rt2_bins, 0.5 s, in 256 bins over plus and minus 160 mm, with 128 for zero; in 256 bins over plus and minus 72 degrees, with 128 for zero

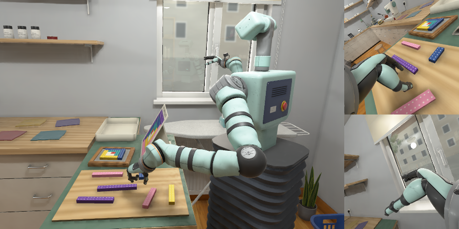R 514 -227 499, 74 64 -19, 66 -65 38, 81, tips 13 -10 103, 18 89 104, 3 90 105. L 170 528 66, 20 -25 -95, -80 -61 0, 25, tips 13 -13 105, 13 -65 105, 5 -36 62. Base. Camera -496 944 551, 72 -64 -27, -66 -75 2

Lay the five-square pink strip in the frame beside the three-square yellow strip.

0 127 127 128 128 128 128 0 128 128 128 128 128 128 128 128 128 88 118 114 128 128 128 175 128 128 128 128 128 128 128 128 128 128 128 128
